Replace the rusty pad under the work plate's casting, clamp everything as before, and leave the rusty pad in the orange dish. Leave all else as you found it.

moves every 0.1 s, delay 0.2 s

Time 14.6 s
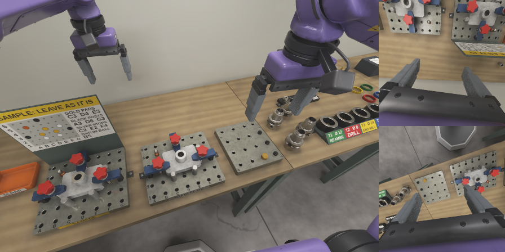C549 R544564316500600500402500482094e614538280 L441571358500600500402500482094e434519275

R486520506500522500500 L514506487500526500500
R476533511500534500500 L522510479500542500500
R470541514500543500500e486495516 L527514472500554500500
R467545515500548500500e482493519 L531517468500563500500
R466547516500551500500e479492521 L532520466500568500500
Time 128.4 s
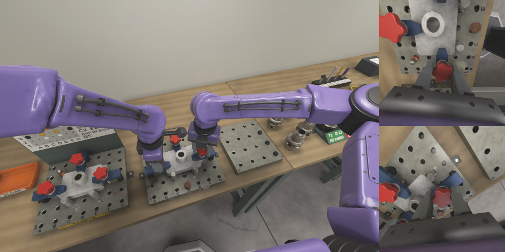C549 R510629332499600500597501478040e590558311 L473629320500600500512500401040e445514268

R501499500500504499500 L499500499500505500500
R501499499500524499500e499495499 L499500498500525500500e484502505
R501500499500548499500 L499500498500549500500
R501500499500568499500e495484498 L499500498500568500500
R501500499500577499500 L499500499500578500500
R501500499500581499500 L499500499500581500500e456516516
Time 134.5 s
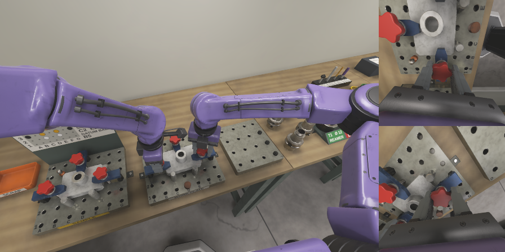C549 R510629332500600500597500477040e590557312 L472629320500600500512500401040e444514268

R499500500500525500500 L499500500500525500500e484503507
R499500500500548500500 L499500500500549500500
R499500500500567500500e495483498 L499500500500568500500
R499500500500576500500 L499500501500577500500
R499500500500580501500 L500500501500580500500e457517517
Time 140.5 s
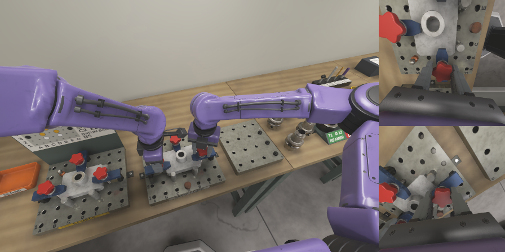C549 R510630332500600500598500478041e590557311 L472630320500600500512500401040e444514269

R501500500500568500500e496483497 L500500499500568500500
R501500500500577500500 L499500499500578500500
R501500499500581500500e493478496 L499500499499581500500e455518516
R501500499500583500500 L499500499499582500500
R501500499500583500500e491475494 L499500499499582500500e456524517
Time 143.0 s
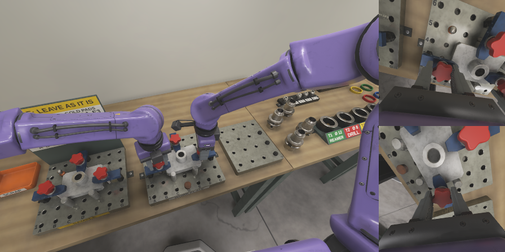C549 R510630332500600500490500600041e559517295 L472630320500600501591500541040e399554285

hold
R500500500
hold
R501500500500496500500 L500500500500496500500
R500500500500476500500e513507507 L500500500500476500500e503494499
R500500500500452500500e524514514 L501500500500452500500
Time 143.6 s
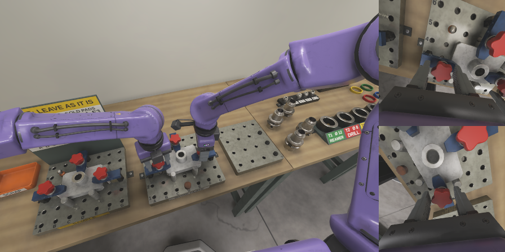C549 R510630332500600500491500600053e558517294 L472630320500600500591500541051e399554285

R500500500500433500500 L501500500500433500500
R501500500501424500500e535524519 L501499500500424500500e512474496
R501500500501420500500 L500499500500420500500
R500500500501419500500e533529518 L500499500500419500500e515472495
R500500501500419500500 L500500500500418500500
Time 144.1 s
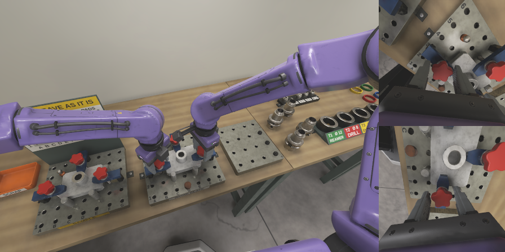C549 R510630332500600500436500577053e566522299 L472630320500600500552500585051e401548284

R500500501500419500500e528531515 L500500500500418500500e519471494
R501500501500419500500 L499500500500418500500
R500500500500419500500e523531512 L500499500500419500500e523471491
R500500500500419500500 L500499500500419500500
R500500500500419500500e518530510 L500499500500419500500e529471490
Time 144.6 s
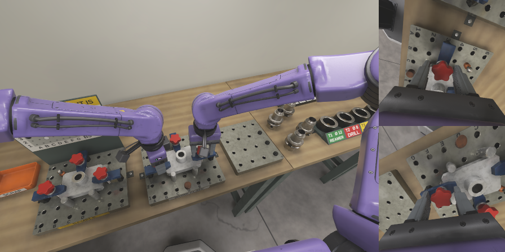C549 R510630332500600500402500479053e578533305 L472630320500600500448500585051e408536282

R500500501500419500500 L499500500500418500500
R500500500500419500500e514528507 L499500500500418500500e533473488
R501500500501418500500 L499500500500418500500
R501500500501418500500e512526505 L500499500500418500500e537477486
R500500500500418500500 L500499501501419500500
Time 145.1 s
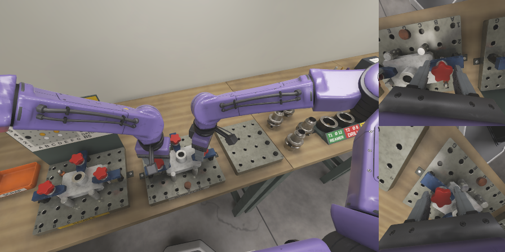C549 R510630332500600500474500403053e585544309 L472630320500600500400500492051e420525278

R500501500500419500500e510525504 L500499501501419500500
R500501500500419500500 L500500501501419500500
R500501500500423500500e507523503 L500500500500423500500e538489486
R500500500500443500500 L500500501500443500500
R500500500500466500460 L500499501500466500460
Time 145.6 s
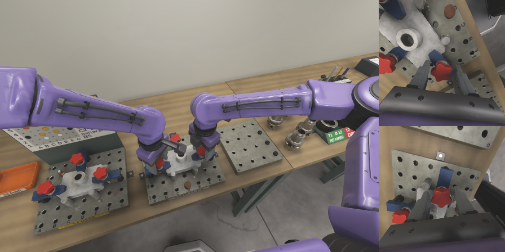C549 R510630332500600500574500433053e589554311 L472630320500600500462500408051e436516272

R500500500500485500460 L499500500500485500460
R499500500500495500460 L499500500500495500460
L499500501501499500490
R499500500500504500500 L499500501501504500490
R499500500500524500500 L499500500500525500490
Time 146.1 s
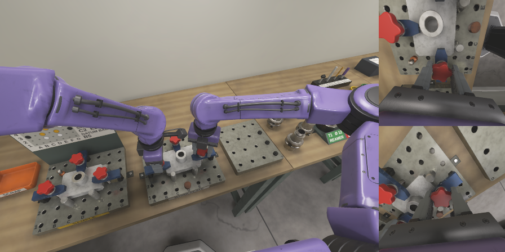C549 R510630332500600500597500477041e590558312 L472630320500600500512500401040e443515269

R499500500500548500500e497488498 L499500500500549500500e474506509
R499500500500567500500 L499500500500568500500
R499500500500576500500e495480497 L499500501500577500500
R500500500500580500500 L500500501500580499500e457517516
R500500500500581500500 L500500501500581499500
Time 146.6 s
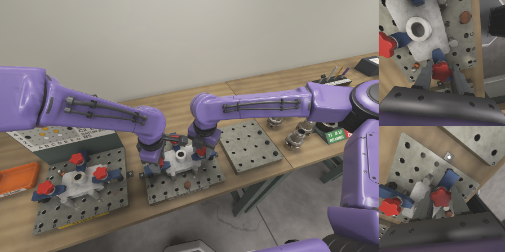C549 R510630332500600500582500442041e589555311 L472630320499600500473500404040e437516271

R500500500500582500500e490476495 L500500501499581499500e456525515
R500500500500582500500 L500500501499581500500
R500500500500582500500e487475494 L501500501499581500500e460530514
R500500500500582500500 L501500501499581500500
R500500500500582500500e484473492 L501500501499582500500e466533512
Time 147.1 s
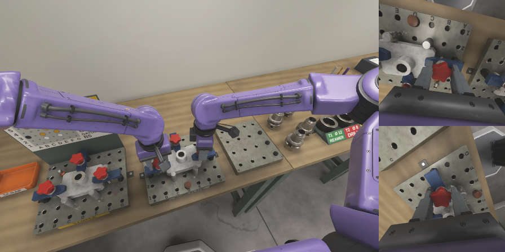C549 R510630332500600500488500401041e586546310 L472630320500600500402500479040e422523277

R500500500500582500500 L501500500499582500500
R500500500500582500500e480472490 L501500500500582500500e473533510
R500500500500582500500 L502500500499581500500
R501500500500582500500e476472487 L502500500499581500500e478533508
R501500500500582500500 L502500499499581500500
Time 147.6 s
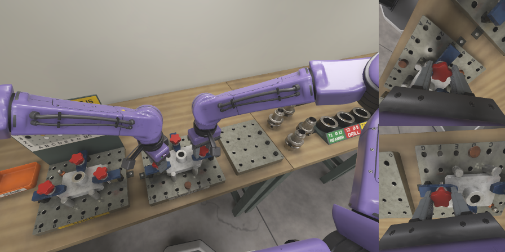C549 R510630332500600500406500466041e579535306 L472630320499600500437499578040e409535281

R501500499500581500500e471473484 L502500499499582500500
R501500499500581500500 L501500499499582500500
R500500499500582500500e466475482 L501500499499582500500e486531504
R500500499500578500500 L501500498499578500500
R500500499500558500500 L501500498499558500500
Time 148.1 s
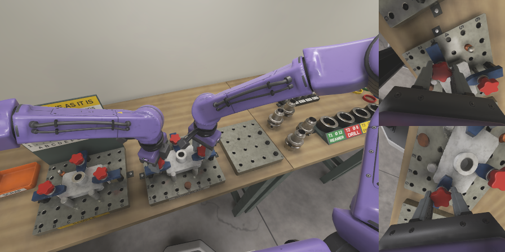C549 R510630332500600500427500568041e569524300 L472630320500600501540499591040e402547284

Re479489489
R500499499500516499500
hold
R500499499500505500500
hold
